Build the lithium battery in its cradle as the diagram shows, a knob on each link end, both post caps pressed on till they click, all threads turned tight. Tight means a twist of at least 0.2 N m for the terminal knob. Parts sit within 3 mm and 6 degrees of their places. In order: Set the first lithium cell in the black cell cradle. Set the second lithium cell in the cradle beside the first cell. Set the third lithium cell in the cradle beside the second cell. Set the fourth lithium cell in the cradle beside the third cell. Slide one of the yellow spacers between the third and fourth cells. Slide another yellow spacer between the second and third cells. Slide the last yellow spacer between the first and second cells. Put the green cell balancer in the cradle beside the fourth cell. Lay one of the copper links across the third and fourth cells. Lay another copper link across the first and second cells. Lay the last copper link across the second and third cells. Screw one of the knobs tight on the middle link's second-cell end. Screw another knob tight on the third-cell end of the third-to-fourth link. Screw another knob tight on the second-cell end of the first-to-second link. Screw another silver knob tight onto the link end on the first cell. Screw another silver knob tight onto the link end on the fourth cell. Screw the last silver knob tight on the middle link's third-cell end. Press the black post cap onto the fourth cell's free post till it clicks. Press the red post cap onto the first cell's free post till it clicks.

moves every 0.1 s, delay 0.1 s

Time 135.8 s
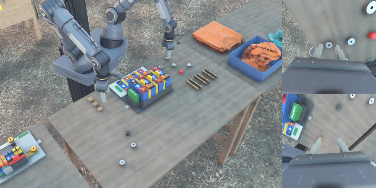C546 R456751492501600500483500401057e402653534 L545793627500600500523500403043e512667648

L499504501499491500500
L498507501500487500500
L498509501500486500500
L498511501500491500500
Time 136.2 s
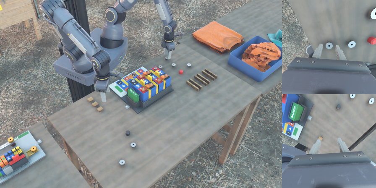C546 R456751492501600500483500401057e402653534 L545796627500600500536500407043e513667647

L499512501500496500500
L500508501
hold
L499500500
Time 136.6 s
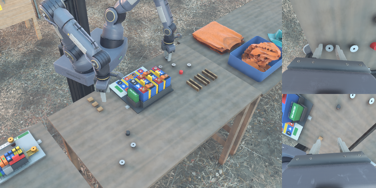C546 R456751492501600500483500401057e402653534 L545800627500600500542500409043e516670645

L499500500500500499460
L499499501500500500460
L499499501500500500460
L499499501500500500461
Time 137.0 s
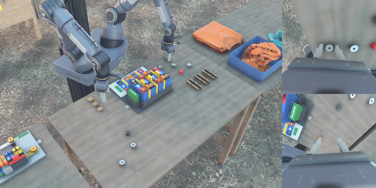C546 R456751492501600500483500401057e402653534 L545800627500600500542500409032e516670644

hold
hold
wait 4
L499488500
L498476497500499500500
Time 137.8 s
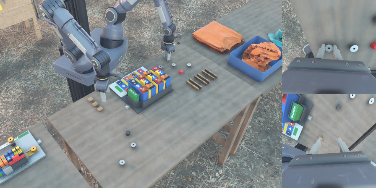C546 R456751492501600500483500401057e402653534 L545799627500600500542500409026e516670644

L493465486500496500500
L486462474500493500500
L481466463500490500500
L478473457500488500500
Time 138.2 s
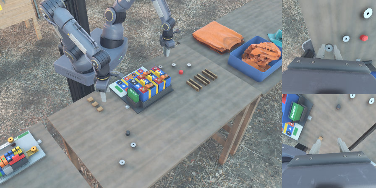C546 R456751492501600500483500401057e402653534 L541785619500600500548500412026e506662645

L476476454500487500500
L476476454499487500500
L477477455499488500500
L476476454500488500500
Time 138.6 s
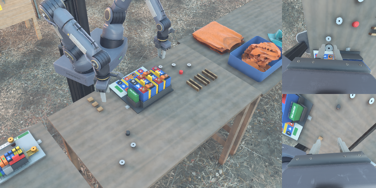C546 R456751492501600500483500401057e402653534 L531775600500600500564500423026e496657638

L476476455500488500500e483497484
L476476455500487500500
L477477455499487500500
L477476454499487500500
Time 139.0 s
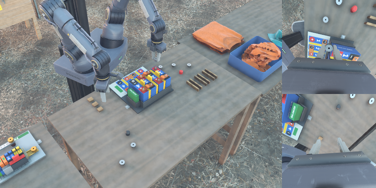C546 R456751492501600500483500401057e402653534 L521765581500600500577500436026e488655631

L477478456500488501500
L478481457500488501500
L484497470499492500500
L491510485499495500500
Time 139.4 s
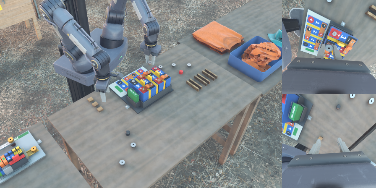C546 R456751492501600500483500401057e402653534 L512757562500600500587500450026e481656621

L497511496
hold
hold
hold
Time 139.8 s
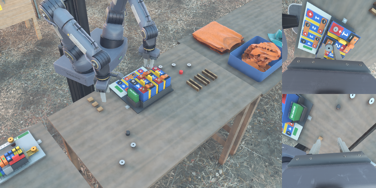C546 R456751492501600500483500401057e402653534 L511761559500600500588500453026e480658617

hold
hold
L500499502
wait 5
L500505502
L500510502
L500511501
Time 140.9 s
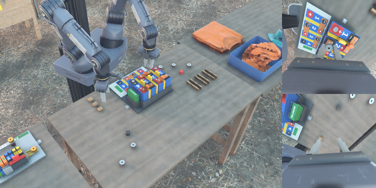C546 R456751492501600500483500401057e402653534 L511761560500600500588500452026e480658617

L500507501
L500505501
L500505501
L499505501
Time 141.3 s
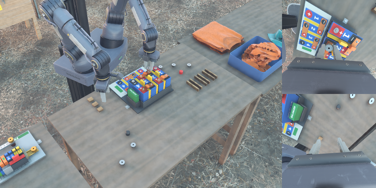C546 R456751492501600500483500401057e402653534 L511765560500600500588500452026e481659615

L499504502
L500502502
hold
hold
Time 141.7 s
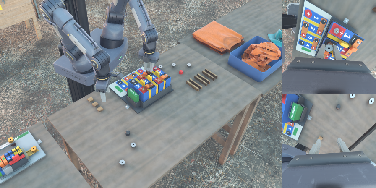C546 R456751492501600500483500401057e402653534 L511767560500600500588500452026e481660614

L500501501500523499500
L500501501500547499500
L500501501500558500500
L500501501500558500500
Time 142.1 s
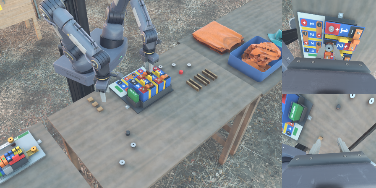C546 R456751492501600500483500401057e402653534 L511767560500600500561500421026e484660616

L500501502500559500500
L500501502500558500500
L500500502500559500500
L500500502500559500500
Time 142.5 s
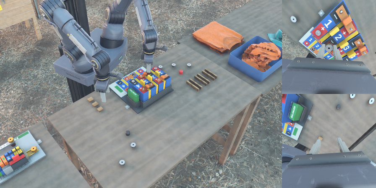C546 R456751492501600500483500401057e402653534 L511767559500600500472500404026e493662620

L500500502500559500500
L500500502500558500500
L500500502500559499500
L500500502500558499500
